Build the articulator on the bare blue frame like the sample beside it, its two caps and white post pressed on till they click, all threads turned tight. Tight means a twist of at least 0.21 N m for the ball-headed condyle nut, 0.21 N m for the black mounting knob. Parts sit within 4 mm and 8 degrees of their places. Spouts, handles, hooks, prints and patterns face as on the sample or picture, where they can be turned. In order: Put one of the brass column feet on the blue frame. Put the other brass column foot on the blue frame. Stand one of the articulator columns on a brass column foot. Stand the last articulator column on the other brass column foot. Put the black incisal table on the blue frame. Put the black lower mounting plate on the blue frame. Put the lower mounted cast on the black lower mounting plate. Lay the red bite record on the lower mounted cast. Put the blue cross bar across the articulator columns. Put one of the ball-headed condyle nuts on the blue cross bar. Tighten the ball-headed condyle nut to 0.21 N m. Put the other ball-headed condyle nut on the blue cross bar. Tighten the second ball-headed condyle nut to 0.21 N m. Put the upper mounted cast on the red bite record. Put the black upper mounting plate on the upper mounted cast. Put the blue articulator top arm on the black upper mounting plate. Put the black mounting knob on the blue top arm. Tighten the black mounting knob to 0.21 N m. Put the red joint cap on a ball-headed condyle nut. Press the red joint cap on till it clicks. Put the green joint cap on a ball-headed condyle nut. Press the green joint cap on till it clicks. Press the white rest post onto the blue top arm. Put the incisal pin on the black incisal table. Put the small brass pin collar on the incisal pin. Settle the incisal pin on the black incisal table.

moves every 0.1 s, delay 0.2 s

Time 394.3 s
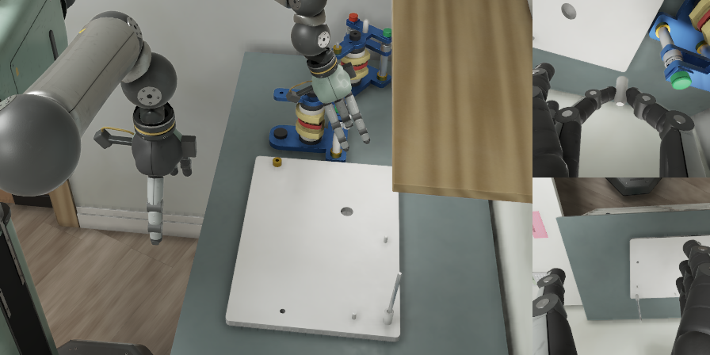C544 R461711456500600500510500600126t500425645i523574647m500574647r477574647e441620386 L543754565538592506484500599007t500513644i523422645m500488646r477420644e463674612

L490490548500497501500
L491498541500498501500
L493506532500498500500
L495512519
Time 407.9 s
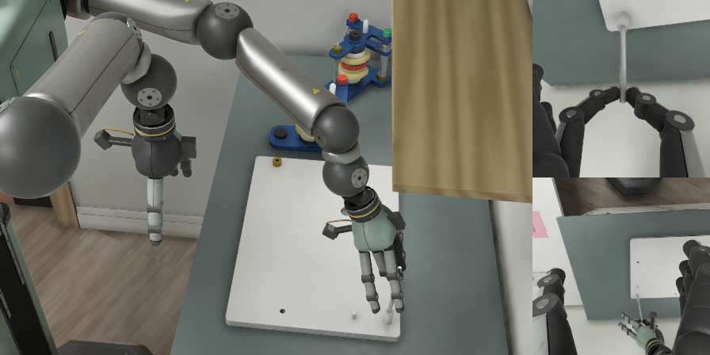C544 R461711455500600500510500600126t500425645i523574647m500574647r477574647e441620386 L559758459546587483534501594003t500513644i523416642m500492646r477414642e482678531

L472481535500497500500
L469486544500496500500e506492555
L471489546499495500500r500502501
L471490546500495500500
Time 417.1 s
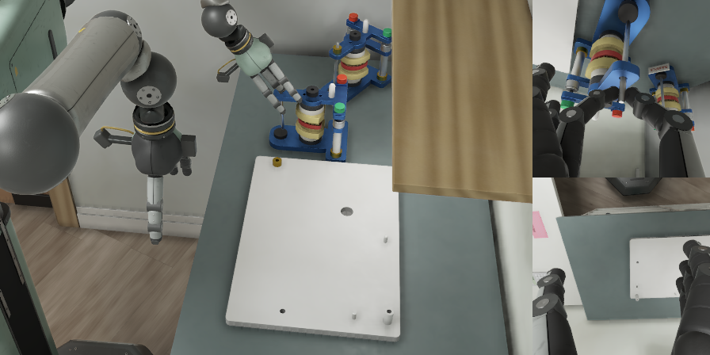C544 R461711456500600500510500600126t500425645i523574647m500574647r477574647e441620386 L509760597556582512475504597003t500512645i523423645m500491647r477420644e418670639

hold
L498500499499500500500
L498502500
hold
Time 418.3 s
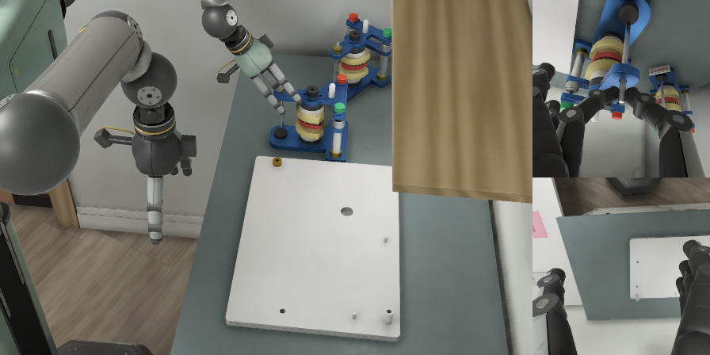C544 R461711456500600500510500600126t500425645i523574647m500574647r477574647e441620386 L509761597556582511475505597003t500512645i523423645m500491647r477420644e418670639

L500497500498500502500
L500498500498500503500
hold
L500499499500500501500
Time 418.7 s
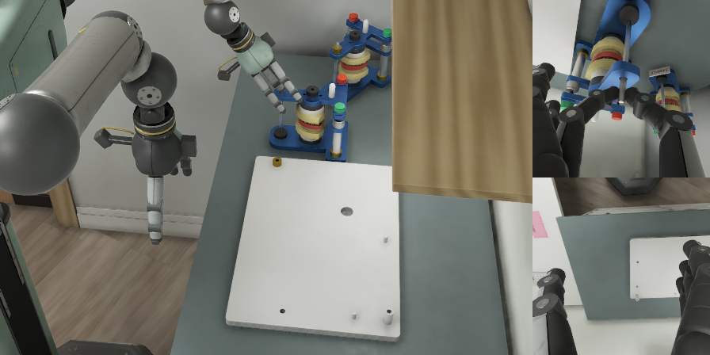C544 R461711456500600500510500600126t500425645i523574647m500574647r477574647e441620386 L509761598553584509474506597003t500512645i523423645m500491647r477420644e419670639

L500499499500500501500
hold
hold
hold
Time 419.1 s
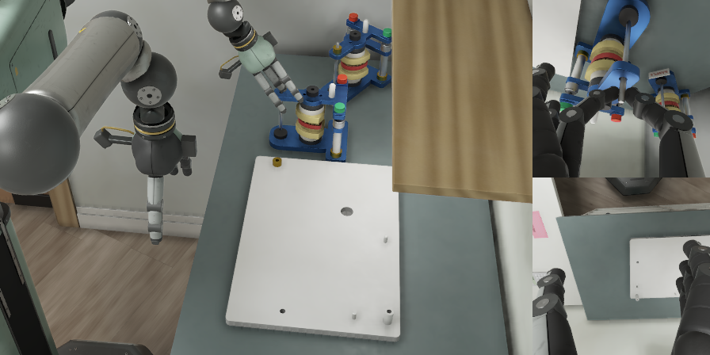C544 R461711456500600500510500600126t500425645i523574647m500574647r477574647e441620386 L510761598552585509474506597003t500512645i523423645m500491647r477420644e420670638

L498499499
L498500499
L498501499
L499501499
hold
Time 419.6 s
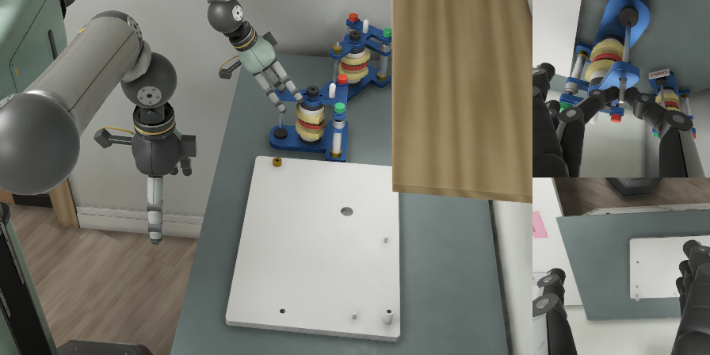C544 R461711456500600500510500600126t500425645i523574647m500574647r477574647e441620386 L510761598552585509474506596003t500512645i523423645m500491647r477420644e420670638

hold
hold
Lt500497499m500505498
L499498499t500499500m500501500
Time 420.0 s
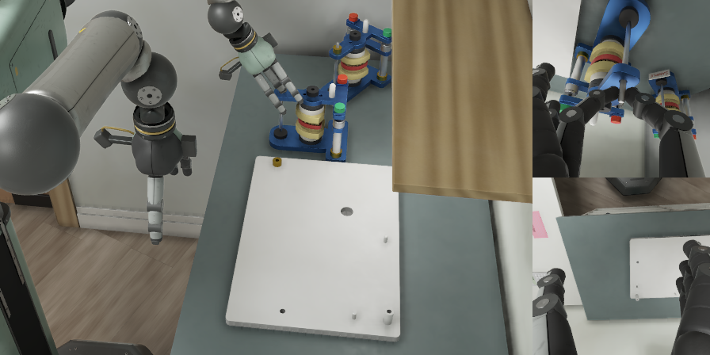C544 R461711456500600500510500600126t500425645i523574647m500574647r477574647e441620386 L510761598552585509474506596003t500512645i523423645m500491647r477420644e420670638

Lt500501500m500499500
L499498499t500501500
Lt500501499m500499499
Lt500502500i500498499r500499499
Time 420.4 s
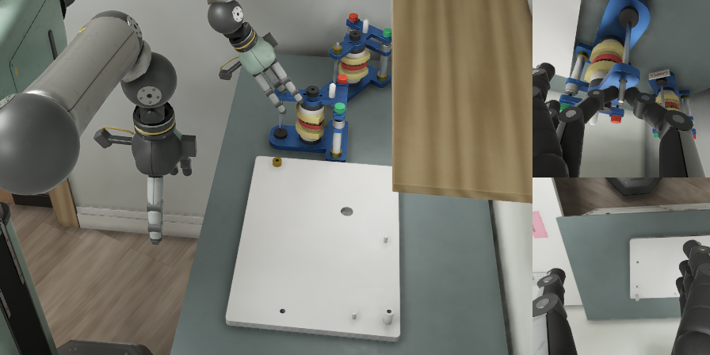C544 R461711456500600500510500600126t500425645i523574647m500574647r477574647e441620386 L510761598552585509474506596006t500513645i523423645m500490648r477420644e420670638

Lt500505500i500497499m500495500r500497499
Lt500509500i500486493m500491500r500488493
Lt500511500i500483491m500489500r500487492
Lt500511500i500484490m500489499r500490493
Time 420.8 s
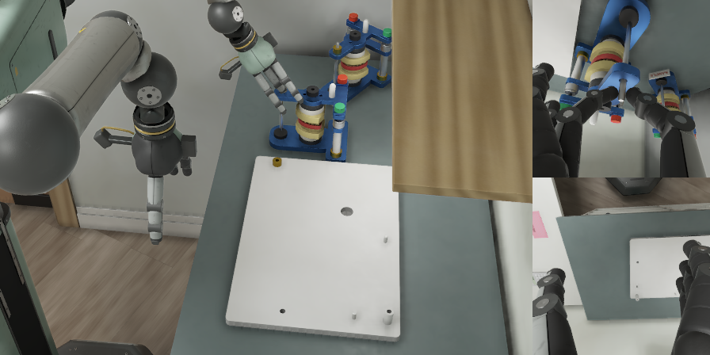C544 R461711456500600500510500600126t500425645i523574647m500574647r477574647e441620386 L510761598552585509474506596012t500516645i523420644m500487647r477417643e420670638

Lt500507500i500489492m500493500r500490492
Lt500503500m500496500r500491493
L499498499r500493494
L498492499i500496497r500496496
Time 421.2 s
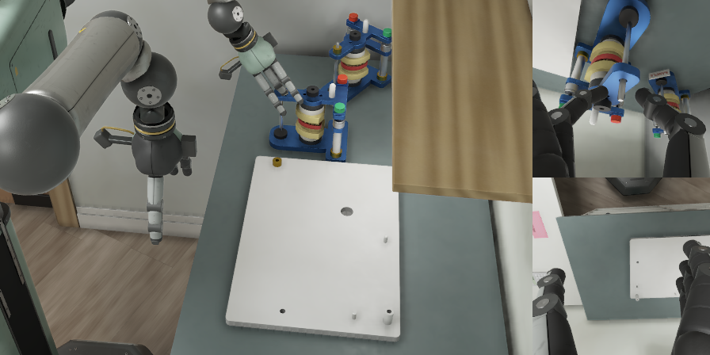C544 R461711456500600500510500600126t500425645i523574647m500574647r477574647e441620386 L510761598552585509474506596033t500527645i523402633m500476647r477404634e420670638

L499485498r500498498
L499477494499501503500
L498472488499503506500i500498498
Re501501500 L498479474499505510500e529486492
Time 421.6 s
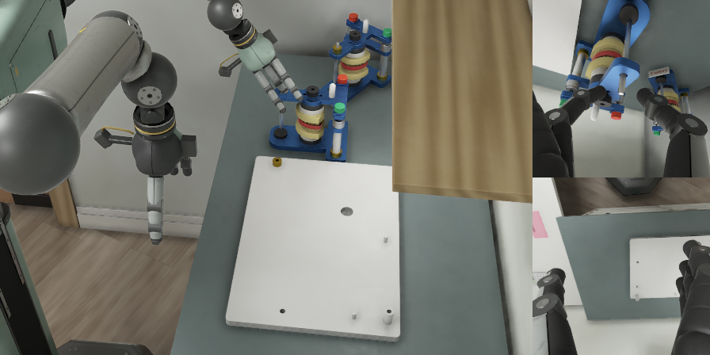C544 R461711456500600500510500600126t500425645i523574647m500574647r477574647e441620386 L510757597552585508475506597034t500527645i523399631m500475647r477398629e419669638

L498491462499507514500i500497497
L498507459499508517500
L497522462499508519500
L498535470499508517500
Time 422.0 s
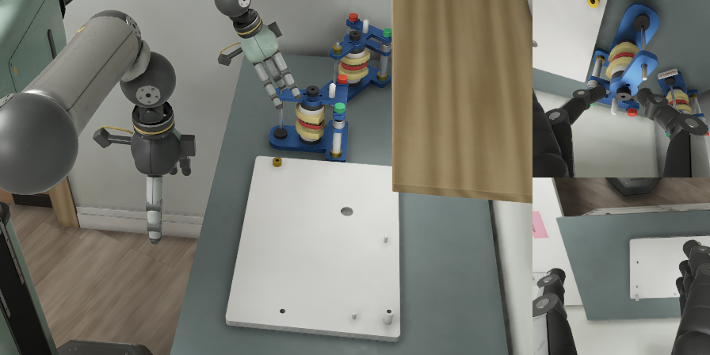C544 R461711456500600500510500600126t500425645i523574647m500574647r477574647e441620386 L509751585537593503482504598034t500527645i523400631m500475647r477397629e435663633

L498542479499507514500e542505473
L497546486499506512500
L498545491500505510500
L499541495500504508500
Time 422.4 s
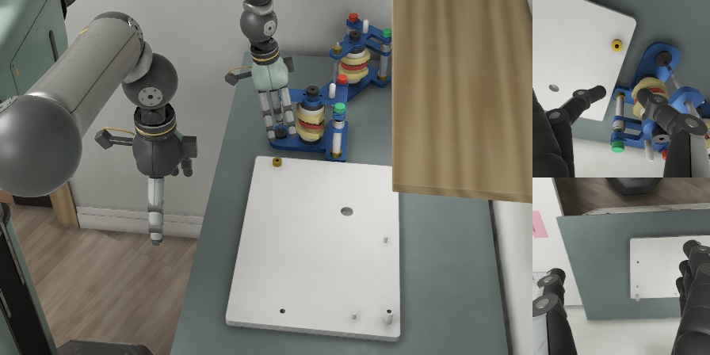C544 R461711456500600500510500600126t500425645i523574647m500574647r477574647e441620386 L508768573514599499493502600034t500527645i523400631m500475647r477397629e454665621

L499534497500503505500
L499525499500502503500
L499517500
L499508499500500500500
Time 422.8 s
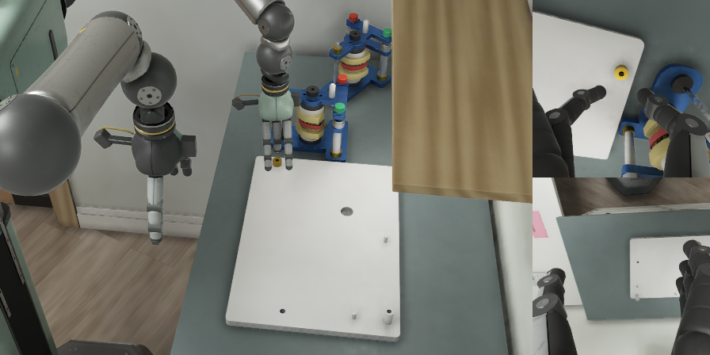C544 R461711456500600500510500600126t500425645i523574647m500574647r477574647e441620386 L507785571502600499498501600034t500527645i523400631m500475647r477397629e461672614

hold
L499499500500500500500
hold
hold
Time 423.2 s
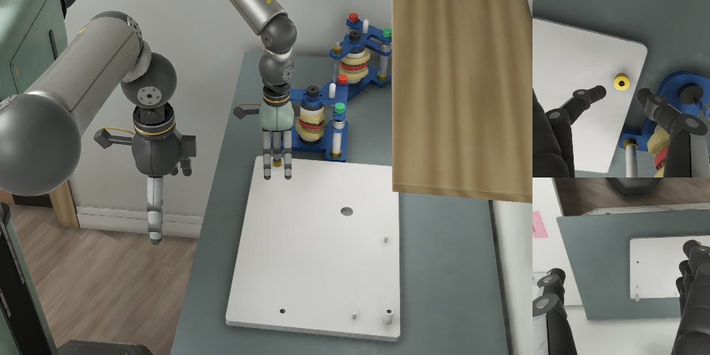C544 R461711456500600500510500600126t500425645i523574647m500574647r477574647e441620386 L507789571501600499499501600034t500527645i523400631m500475647r477397629e462673614

L500503499
L500508499
L499512500501500500500e506504493
L499513500
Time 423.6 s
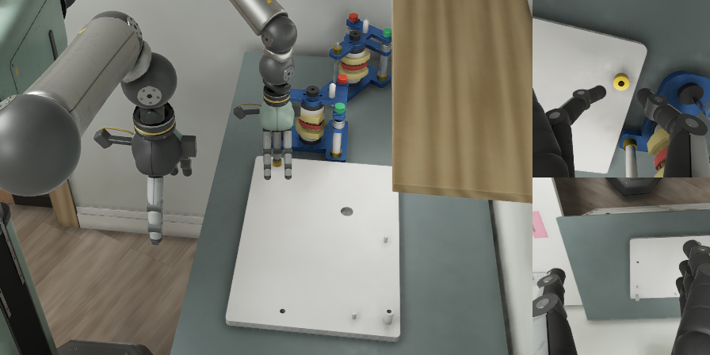C544 R461711456500600500510500600126t500425645i523574647m500574647r477574647e441620386 L507790571501600499499501600034t500527645i523400631m500475647r477397629e462674613

L499511499
L499508500
hold
hold
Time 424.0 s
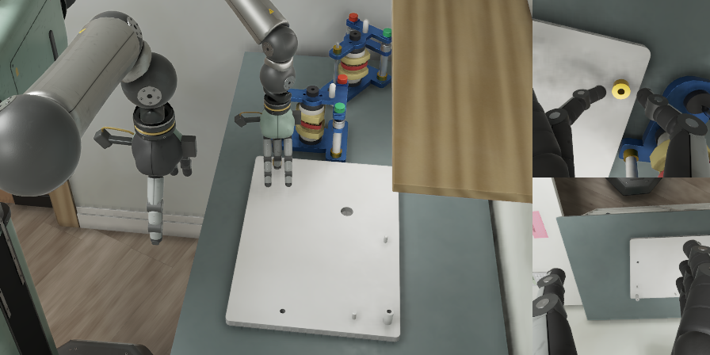C544 R461711456500600500510500600126t500425645i523574647m500574647r477574647e441620386 L507795571501600500498500600034t500527645i523400631m500475647r477397629e464676611

hold
L499499499t500497500i500498498m500504500
Lt500495500m500505500
Lm500505500
L499499499t500495500m500505500
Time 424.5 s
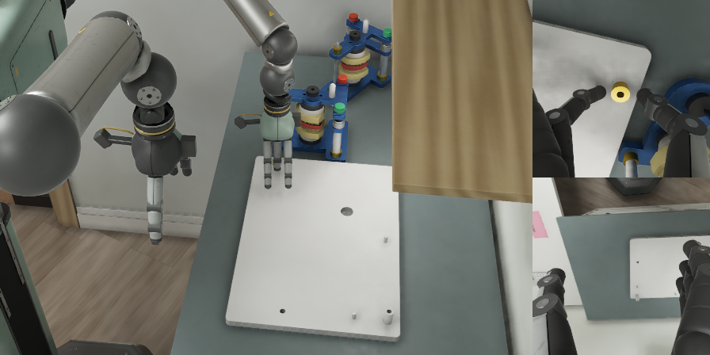C544 R461711456500600500510500600126t500425645i523574647m500574647r477574647e441620386 L507796571501600500499500600032t500526645i523400631m500477647r477397629e464677611

Lt500495500m500505500
Lt500495500m500505500
Lt500495500m500505500
Lt500500501m500502500
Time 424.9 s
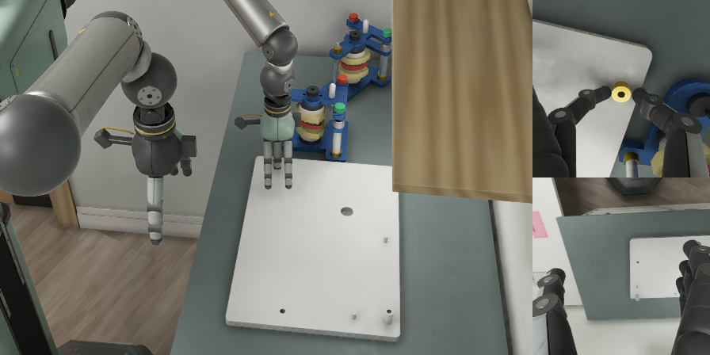C544 R461711456500600500510500600126t500425645i523574647m500574647r477574647e441620386 L507796571501600500499500600020t500520645i523400632m500483647r477397629e464677611

Lt500497499i500498498m500507498r500501501
Lt500493497i500501500m500513495r500505504
Lt500489495i500504503m500517492r500506505
L499497499i500505504m500515493r500506505
L499491499t500489496i500504503m500516493r500506505
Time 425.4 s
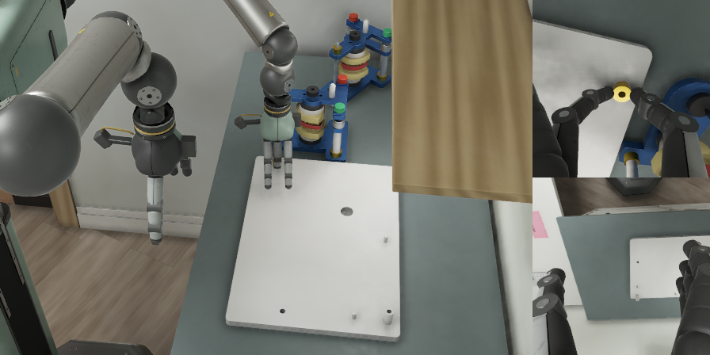C544 R461711456500600500510500600126t500425645i523574647m500574647r477574647e441620386 L507796571501600500499500600016t500519645i523403634m500485647r477400631e464677611

L499482500i500503502r500506505
L499472501500499500500r500507505
L499462501500497500500i500501500r500507504
L500454504500496500500r500507504e491478510
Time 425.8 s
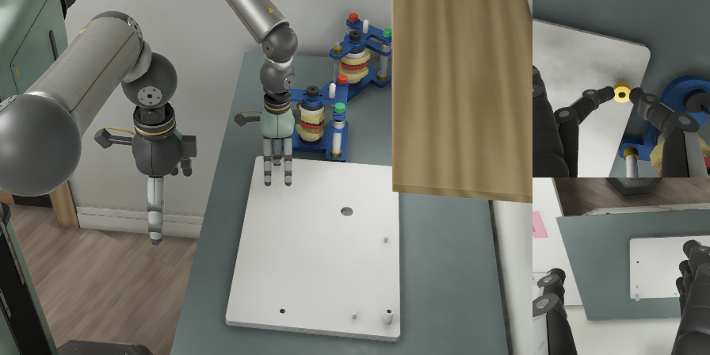C544 R461711456500600500510500600126t500425645i523574647m500574647r477574647e441620386 L508791571501600500498500600015t500518644i523411640m500485646r477407637e462673613

L501448508500496500500r500507504e489476511
L502447514500495500500r500507504e487477511
L503450520500494500500e485480512
L504457530500493500500
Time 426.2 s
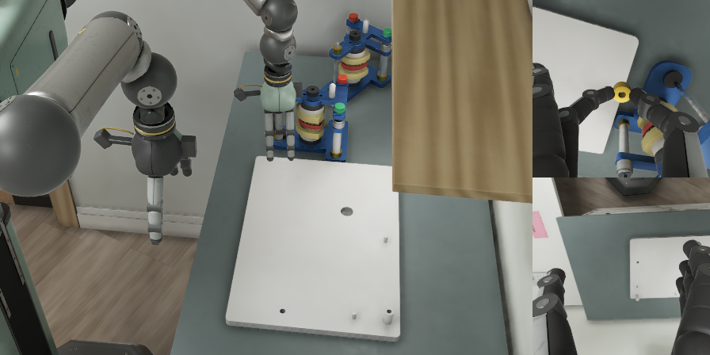C544 R461711456500600500510500600126t500425645i523574647m500574647r477574647e441620386 L508771574502600499493501600015t500518644i523416643m500485646r477415642e456664619

L506465538500493501500r500503501
L507475539500493501500
L506484535501495500500
L503496525501497500500
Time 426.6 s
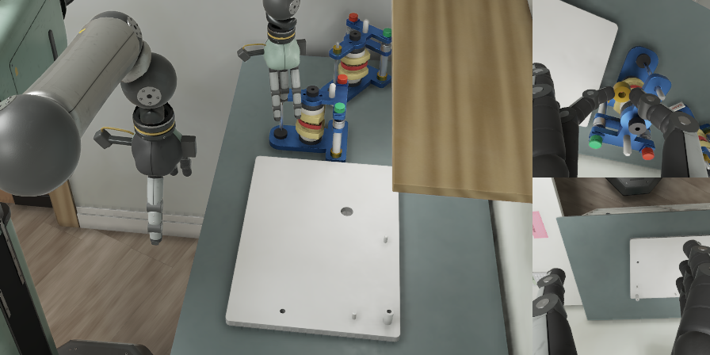C544 R461711456500600500510500600126t500425645i523574647m500574647r477574647e441620386 L511753588501600499483501598015t500518644i523416643m500485646r477421645e449659625

L502504514501498500500
L500504505
hold
hold
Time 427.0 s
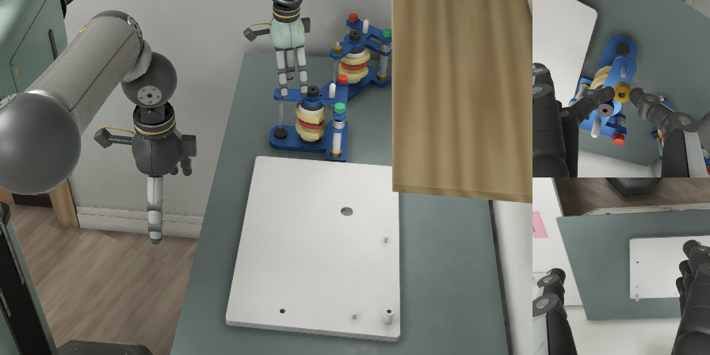C544 R461711456500600500510500600126t500425645i523574647m500574647r477574647e441620386 L513753598501600500478500598015t500518644i523416643m500485646r477421645e447659626

hold
L497501499
L495502498
L494503497
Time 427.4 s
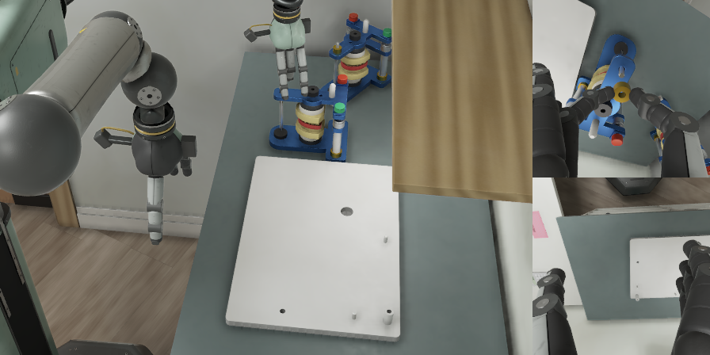C544 R461711456500600500510500600126t500425645i523574647m500574647r477574647e441620386 L513753598501600500478500598015t500518644i523416643m500485646r477421645e447660626

L493503497501500499500
L493502498
L495501498
L497502498
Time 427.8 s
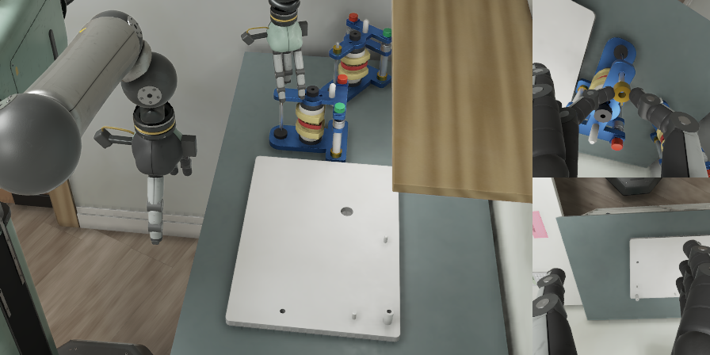C544 R461711456500600500510500600126t500425645i523574647m500574647r477574647e441620386 L511755598502600501478499598015t500518644i523416643m500485646r477421645e446660627

L498502498
L499502499
L499502499
L499502499
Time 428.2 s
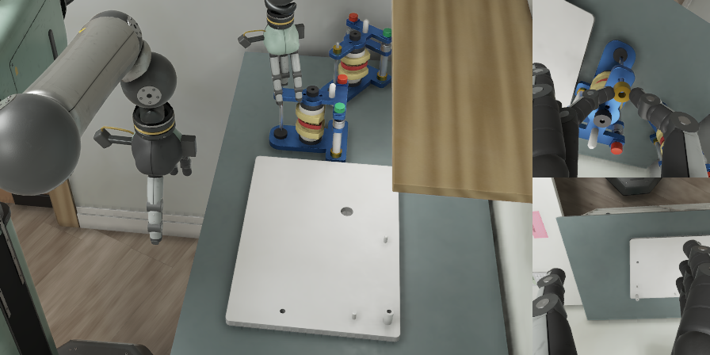C544 R461711456500600500510500600126t500425645i523574647m500574647r477574647e441620386 L510756597502600501478499598015t500518644i523416643m500485646r477421645e446661627

L499501499
hold
hold
hold
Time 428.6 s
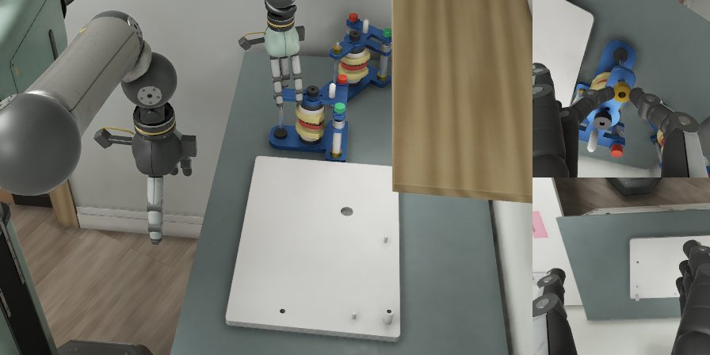C544 R461711456500600500510500600126t500425645i523574647m500574647r477574647e441620386 L510757597502600501478499598015t500518644i523416643m500485646r477421645e446661627

L498502499
L498506500
L498509500
L499510499e503501499
L499508499e503500499
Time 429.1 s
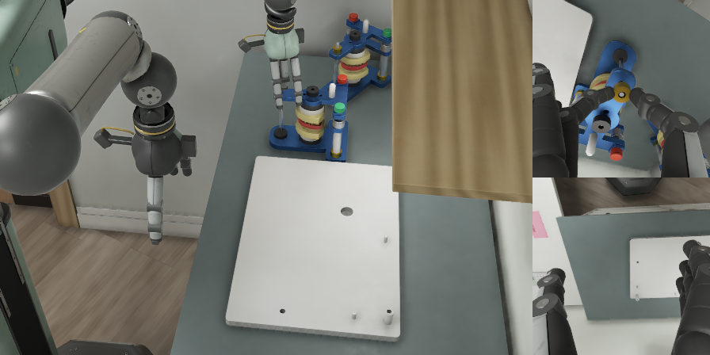C544 R461711456500600500510500600126t500425645i523574647m500574647r477574647e441620386 L510760598502600501478499598015t500518644i523416643m500485646r477421645e446662627

L499505499e502499499
hold
hold
hold
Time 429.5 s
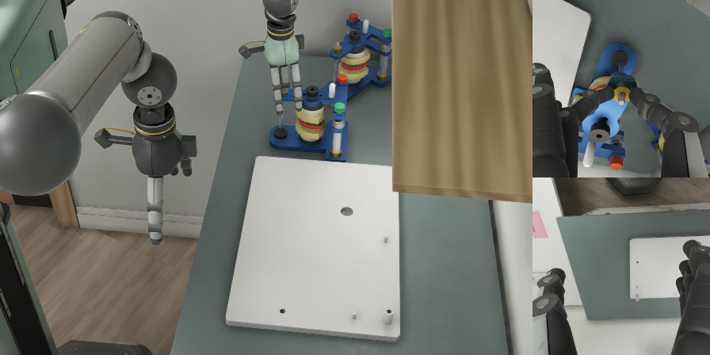C544 R461711456500600500510500600126t500425645i523574647m500574647r477574647e440621386 L510763598502600501478500598015t500518644i523416643m500485646r477421645e447662626

hold
hold
hold
Lt500494498i500498499m500508497
Lt500499500i500499500m500501500
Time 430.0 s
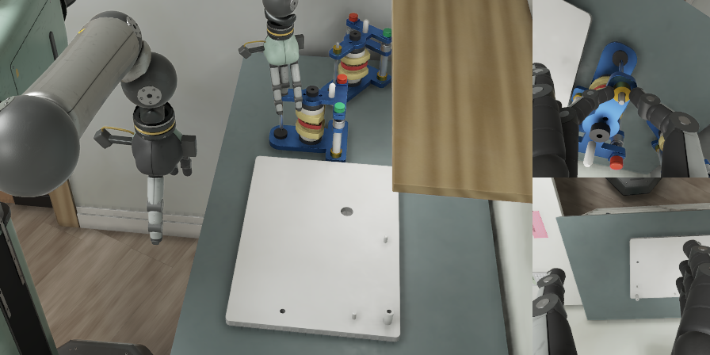C544 R461711456500600500510500600126t500425645i523574647m500574647r477574647e440621386 L510763598502600501478500598015t500518644i523416643m500485646r477421645e447662626

Lt500501500m500499500
Lt500501500
Lt500501500i500501500
Lt500502500i500499500m500499500r500498499
L499499499500500500500t500506500i500497498m500494500r500494497
Lt500510500i500489493m500489500r500487493
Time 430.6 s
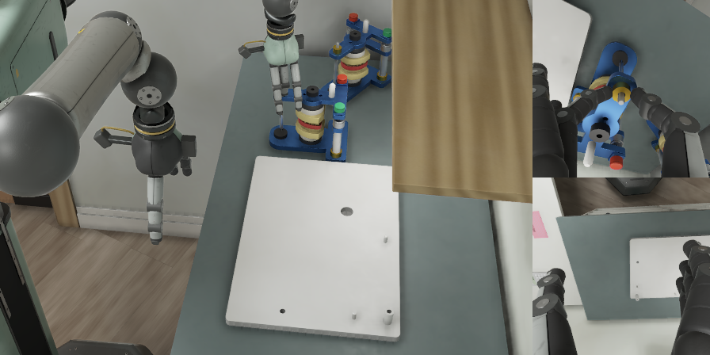C544 R461711456500600500510500600126t500425645i523574647m500574647r477574647e440621386 L510763598502600501478500598019t500520645i523416643m500483647r477421645e447662626

Lt500511500i500488492m500488500r500486492
Li500490493m500491500r500487491
Li500494495r500489491
Li500495496r500491493
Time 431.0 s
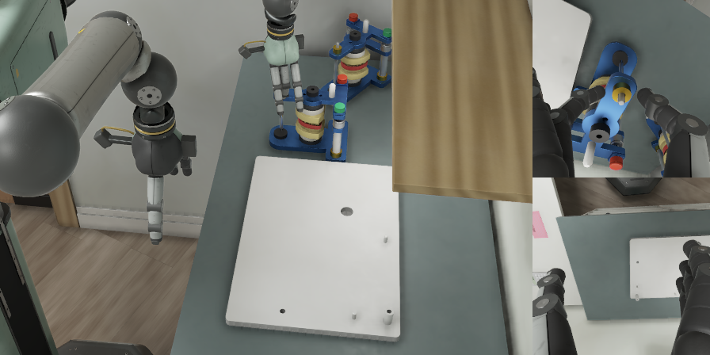C544 R461711456500600500510500600126t500425645i523574647m500574647r477574647e440621386 L510763598502600501478500598041t500530645i523405635m500471647r477407637e447662626

L499497499
L498492499
L498486499i500496496
L498479499
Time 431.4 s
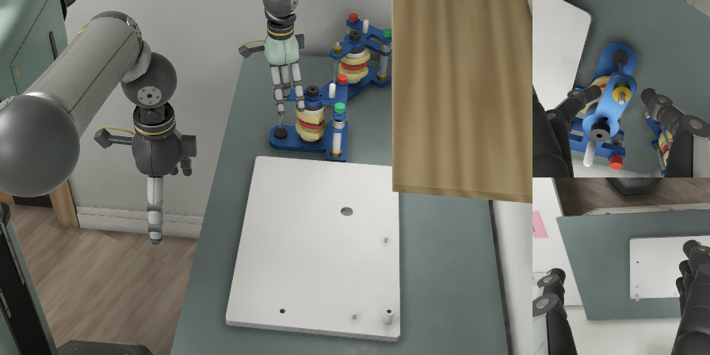C544 R461711456500600500510500600126t500425645i523574647m500574647r477574647e440621386 L510762598502600501478500598045t500532645i523401632m500469647r477398629e446662626

L496472499i500497497
L492466497
L487464496e491487504
L481470495500500500500e487486506
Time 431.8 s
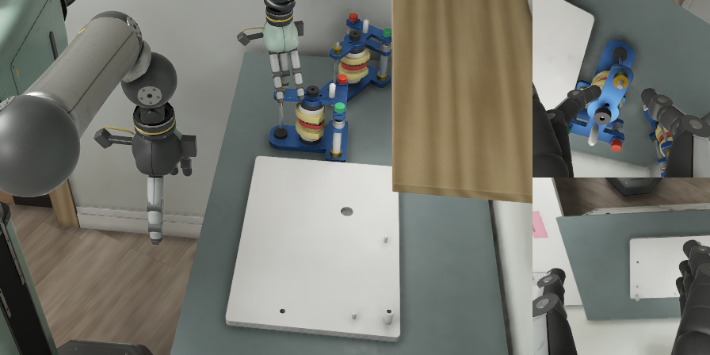C544 R461711456500600500510500600126t500425645i523574647m500574647r477574647e440621386 L508750597503600501478500598045t500532645i523401632m500469647r477398629e443659628

L479479494
L483493496i500496496
L490503498
L496504498
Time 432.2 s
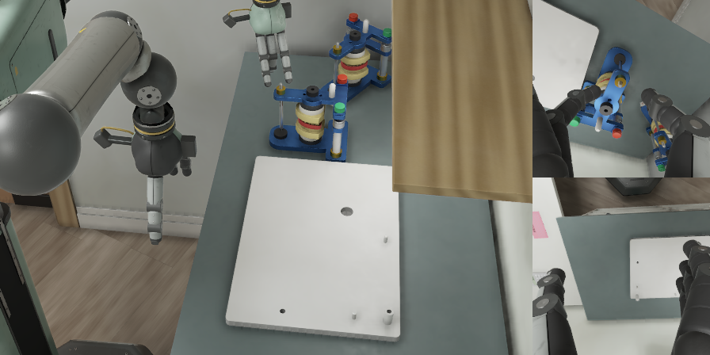C544 R460711456500600500510500600126t500425645i523574647m500574647r477574647e441620386 L501741596503600501478500598045t500532645i523400632m500469647r477398629e437656631

hold
hold
L498499499
hold
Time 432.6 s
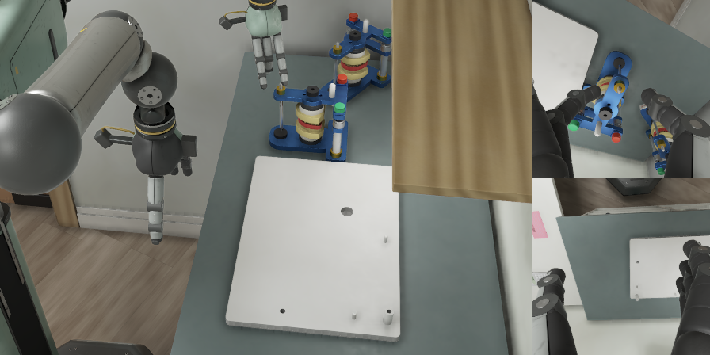C544 R461711456500600500510500600126t500425645i523574647m500574647r477574647e441620386 L500743596502600501478500598045t500532645i523400632m500469647r477398629e437657631

hold
L505503501499500500500t500496500i500497497m500504500
L513507502497500500500t500493500m500507500
L519512504495500499500t500490500m500510500
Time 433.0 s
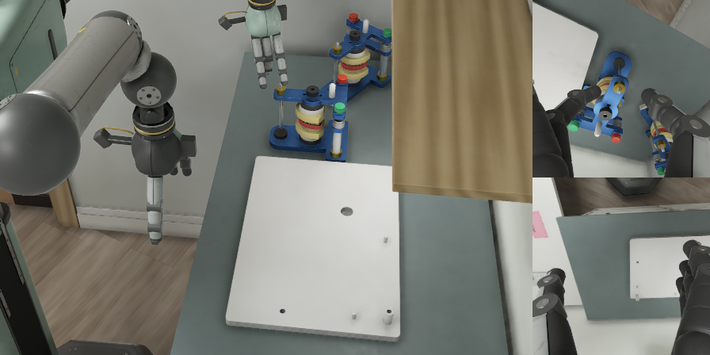C544 R461711456500600500510500600126t500425645i523574647m500574647r477574647e441620386 L501743596502600500478500598044t500532645i523400632m500470647r477398629e437657631

L521515504494500499500t500498499i500497497m500503499
L515516503495500499500t500494499i500498498m500509498r500502502
L507514501497500499500t500498500i500496497m500502500r500500499
L501508500t500496501m500503501
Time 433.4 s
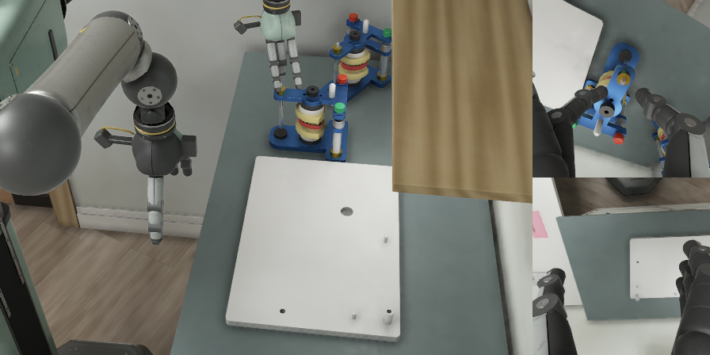C544 R461711456500600500510500600126t500425645i523574647m500574647r477574647e441620386 L509750597503600492478508597029t500525644i523401633m500478646r477398630e441658629

Lt500499500m500501500r500499499
Lt500494498i500501500m500509497r500499500
Lt500499500i500499499m500501500r500497497
L499500499t500496499i500501500m500504499r500498498
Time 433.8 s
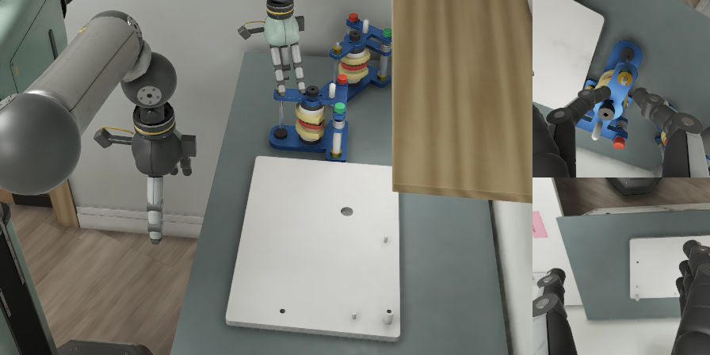C544 R461711456500600500510500600126t500425645i523574647m500574647r477574647e441620386 L510752598503600491478509597021t500521644i523399630m500483646r477400632e442659629

L499504500t500501501i500498499m500497502
L498508500m500497501r500499499
L498511500t500501501r500499499
L498513499
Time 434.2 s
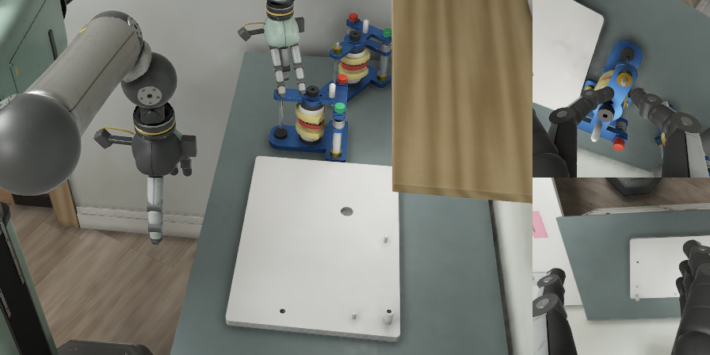C544 R461711456500600500510500600126t500425645i523574647m500574647r477574647e441620386 L510754598503600491478509597020t500520644i523397629m500483646r477398630e442660629

L498511499
L498507499
L499502499
hold
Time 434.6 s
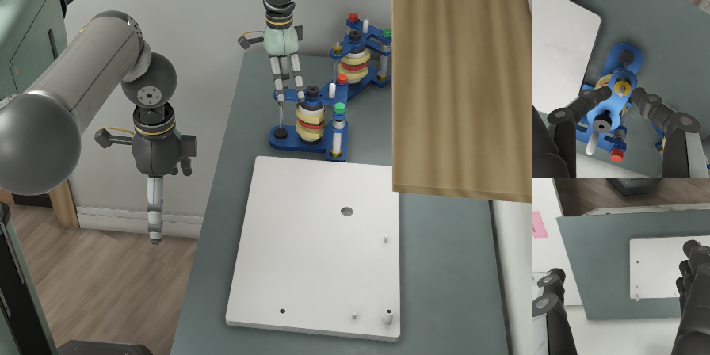C544 R461711456500600500510500600126t500425645i523574647m500574647r477574647e441620386 L510759598503600491478509597022t500521645i523397629m500481646r477397629e442661629

L499499499
hold
Lt500498500m500501500
Lt500495500m500505500
L499499499500499500500t500495500
L499499499500500500500t500495500m500505500
Lt500495500m500505500
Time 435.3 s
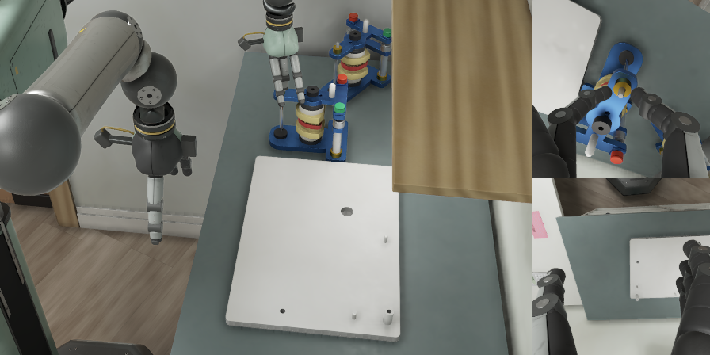C544 R461711456500600500510500600126t500425645i523574647m500574647r477574647e441620386 L510760598503600491478509597017t500518645i523397629m500484647r477397629e443662629

Lt500495500m500505500
Lt500495500m500505500
Lt500495500m500505500
Lt500498499m500504498r500500501
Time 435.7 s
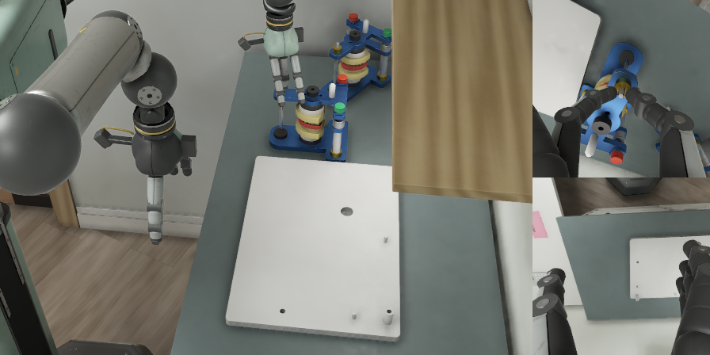C544 R461711456500600500510500600126t500425645i523574647m500574647r477574647e441620386 L510760598503600491478509597006t500513645i523397629m500489647r477397629e443662629

Lt500495498i500503503m500509496r500504504
Lt500494497i500506505m500510495r500506505
Lt500493497i500506505m500511496r500508506
Lt500493497i500506505r500507505
